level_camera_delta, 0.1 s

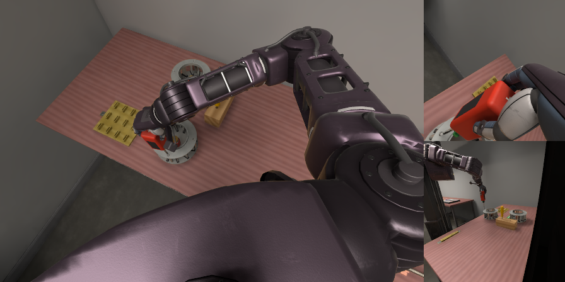R -165 499 230, -2 100 4, -98 -3 17, 36, tips 16 15 104, 17 63 105, 3 63 105, -11 60 102, -23 59 92. Base. Head -20 67. Camera 787, 0 92 39, 100 0 0

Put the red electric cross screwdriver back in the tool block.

R500499500500500500485t498534487i499478494m500490497r501496499l500500500
